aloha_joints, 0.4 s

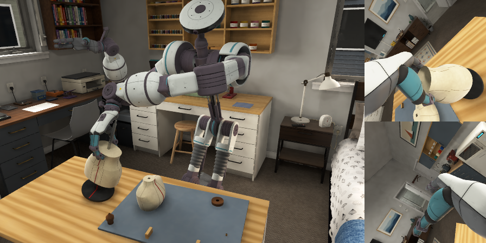R joints 32 52 27 137 -147 65 -60, 604 -450 674, 87 49 6, 49 -87 2, 119, tips 21 -14 152, 30 130 154, 6 130 155. L joints 111 17 -102 96 54 -90 89, 746 -49 249, -4 21 -98, -98 -18 0, 78, tips 24 -8 153, 31 -106 154, 6 -107 154. Torso joints 513. Camera 1344 821 754, -74 -57 -35, -60 80 -2
[1.942, 0.300, -1.789, 1.672, 0.949, -1.564, 1.547, 0.66, 0.024, -0.008, 0.153, 0.031, -0.106, 0.154, 0.006, -0.107, 0.154, 0.551, 0.915, 0.474, 2.389, -2.566, 1.134, -1.043, 1.00, 0.021, -0.014, 0.152, 0.030, 0.130, 0.154, 0.006, 0.130, 0.155, 0.513]

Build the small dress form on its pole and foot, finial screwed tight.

[1.956, 0.105, -1.836, 1.495, 0.975, -1.660, 1.408, 0.53, 0.020, -0.031, 0.152, 0.030, -0.091, 0.153, 0.007, -0.101, 0.154, 0.549, 0.913, 0.475, 2.390, -2.565, 1.134, -1.044, 1.00, 0.021, -0.014, 0.152, 0.030, 0.130, 0.154, 0.006, 0.130, 0.155, 0.513]
